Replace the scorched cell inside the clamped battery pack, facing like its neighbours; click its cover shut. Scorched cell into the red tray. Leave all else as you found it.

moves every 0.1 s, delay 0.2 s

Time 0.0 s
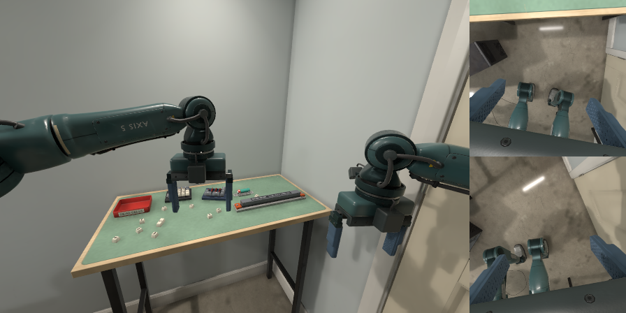C517 R563573320500600500600500505110e621530273 L480558338500600500600500505110e419517296 E498517

hold
R500498500 L500498500
R500492500e500492500 L500492500e500492500
R500484500e500483500 L500484500e500484500
R500478500e500479500 L500478500e500479500
R500474500e499478500 L500474500e501477499
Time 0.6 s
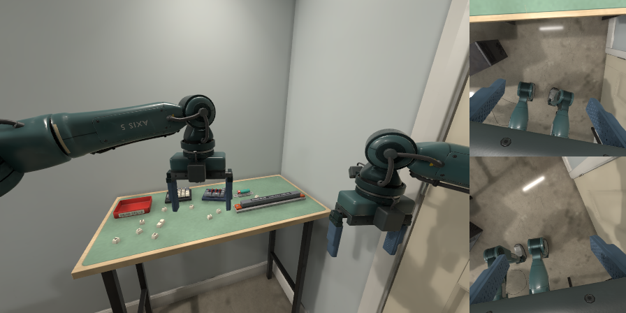C517 R563572320500600500600500505110e621531273 L480557338500600500600500505110e419517296 E498517

R500476500e499479500 L500476500e501478499
R500481500e500481500 L500481500e500481500
R500482500e500481500 L500482500e500481501
R500481500e500480500 L500481500e499480500
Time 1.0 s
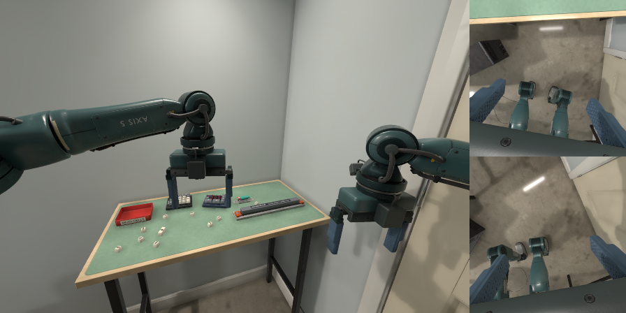C517 R563571320500600500600500505110e621530274 L480556338501600500600499504110e420517295 E498517

R500479500e500480500 L500479500e500480500
R500481500e500481500 L500481500e500481500
R500481500e500481500 L500482500e500481500
R500484500e501482500 L500484500e499482500
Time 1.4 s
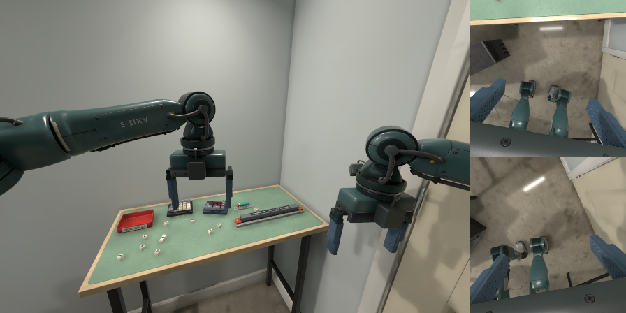C517 R563571321500600501600500505110e621531274 L480556338501600500600499505110e420517296 E498517

R500490500e501485500 L500490500e498486501
hold
R500501500
hold
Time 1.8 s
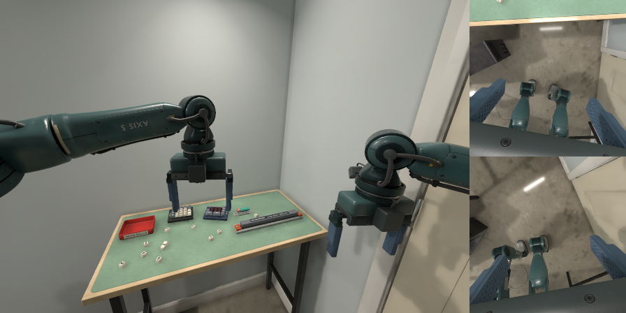C517 R563573321500600501600500505110e621531274 L480558338500600500600500505110e419517296 E498517

hold
hold
B503500503
B511500511
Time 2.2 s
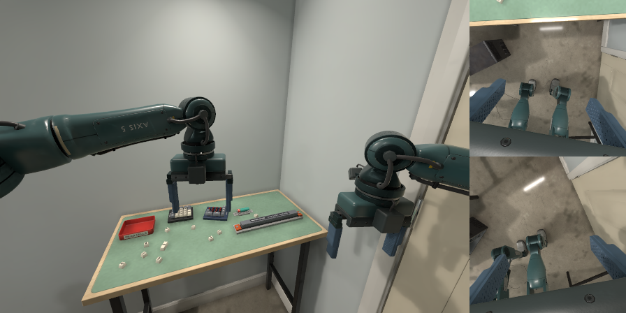C517 R563573320500600500600500505110e621530274 L480558338500600500600500505110e419517296 E498517

B522500523
B534501535
B545502545
B553503553
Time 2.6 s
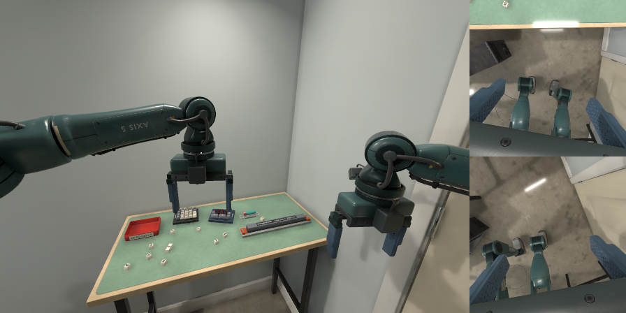C517 R563573321500600501600500505110e622531270 L480558338500600500600500505110e420517296 E498517

B559503560
B563504564
B565504566
B565504566
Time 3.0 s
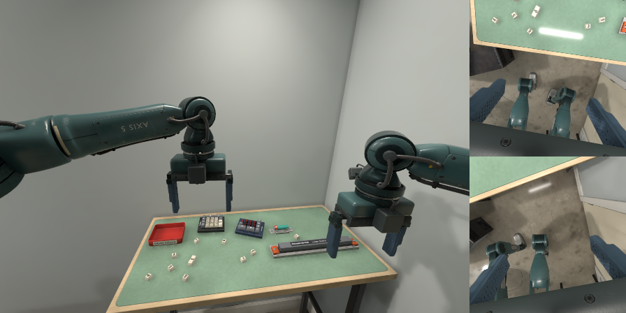C517 R563573320500600500600500505110e622530267 L480558338500600500600500505110e421517294 E498517

B562504564
B557504558
B550503552
B541502542
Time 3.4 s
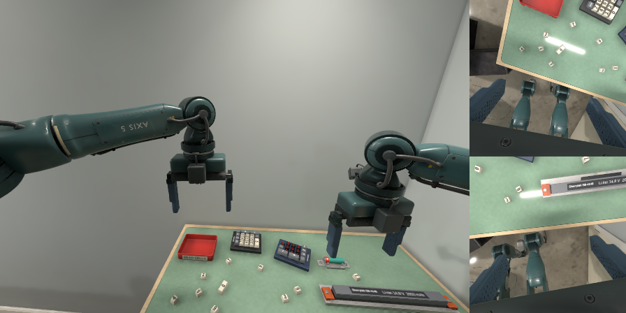C517 R563573320500600500600500505110e622530267 L480558338500600500600500505110e421517294 E498517

B531501533
B520500521
B509500509
hold
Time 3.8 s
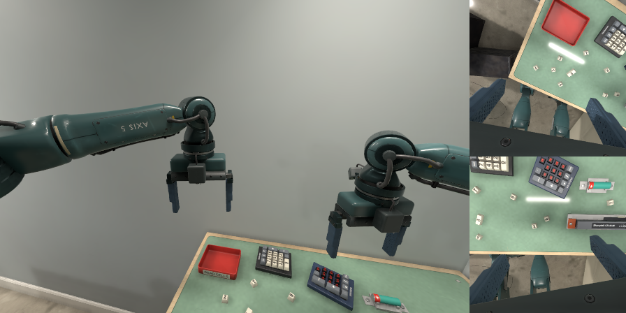C517 R563573320500600500600500505110e622530271 L480558337501600500600499505110e420517295 E498517

hold
hold
hold
hold
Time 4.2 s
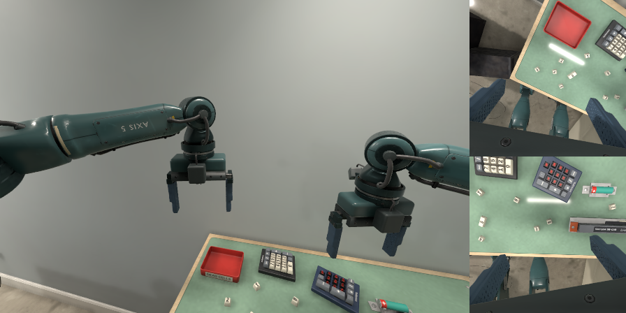C517 R563573320500600500600500505110e621530274 L480558338501600500600499505110e419517296 E498517

hold
E499501
E484510
E455529
E421551
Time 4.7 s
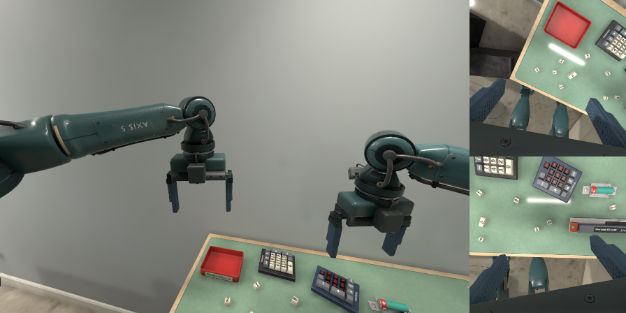C517 R563573321500600500600500506110e621530274 L480558338500600500600500505110e419517296 E498517

E396567
E387572
E399564
E428546
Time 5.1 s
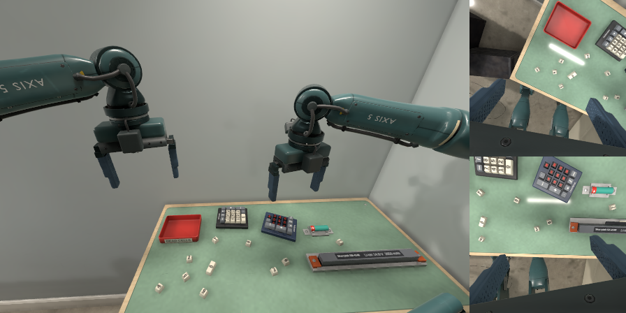C529 R529568337500600501593500538110e599525312 L444553326500600500593500537110e401512266 E478530

hold
hold
hold
hold
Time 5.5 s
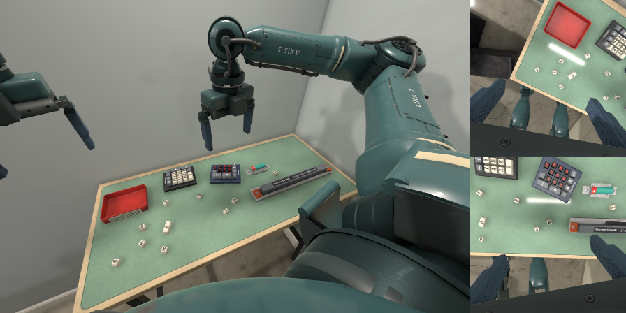C540 R494564342500600501577500564110e569521339 L417549307500600500578500563110e394507237 E461541

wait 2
R502501501500501500460 L499500498
R513508504500507500460 L494500489
R526517507500516500460 L488500478
R538524510500528500460 L484500470
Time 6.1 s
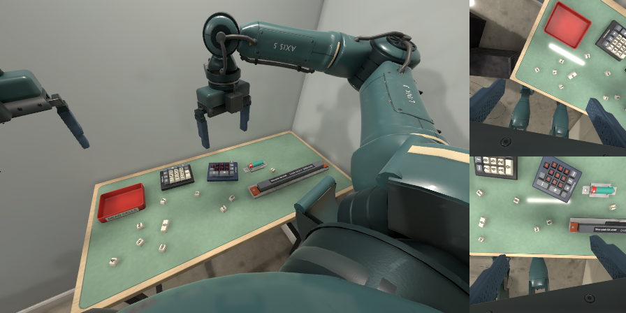C541 R494564343500600501577500564107e568521340 L417549306500600500577500564110e393507236 E461541

R545528512500537500460 L482500466
R546529513500542500464 L482499464
R544528512500544499500 L481499464
R542526511500544499500 L481500465e489503464
